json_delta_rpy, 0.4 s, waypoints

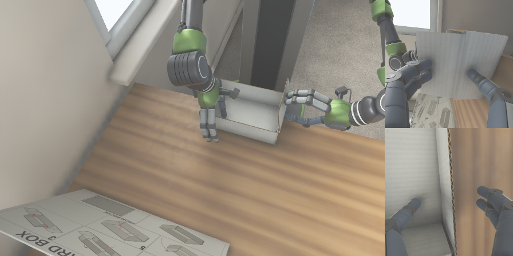R 466 -52 34, 24 27 -93, 97 0 25, 92, tips 0 -55 145, 12 54 147, -12 54 147. L 393 131 91, -1 -99 -15, -1 15 -99, 57, tips 0 39 146, 12 -35 147, -12 -35 147. Base. Camera 871 96 704, -47 -27 -84, -36 93 -10

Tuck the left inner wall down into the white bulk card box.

{"right": {"position": {"x": -2.9, "y": -0.6, "z": -8.3}, "rotation": {"roll": 0.0, "pitch": -1.6, "yaw": -0.1}, "grip": 0.79, "thumb": {"thumb_x": 0.0, "thumb_y": -7.2, "thumb_z": -0.6}, "index": {"index_x": 0.0, "index_y": 0.4, "index_z": 0.0}, "middle": {"middle_x": 0.0, "middle_y": 0.4, "middle_z": 0.0}}, "left": {"position": {"x": 0.0, "y": -13.3, "z": -2.6}, "rotation": {"roll": 19.9, "pitch": -0.2, "yaw": 0.2}, "grip": 0.42, "thumb": {"thumb_x": 0.0, "thumb_y": -5.9, "thumb_z": -2.1}, "index": {"index_x": 0.0, "index_y": 5.3, "index_z": -1.0}, "middle": {"middle_x": 0.0, "middle_y": 4.6, "middle_z": -1.0}}, "base": {"forward": -0.1, "left": -0.1, "turn_left": 0.0}}
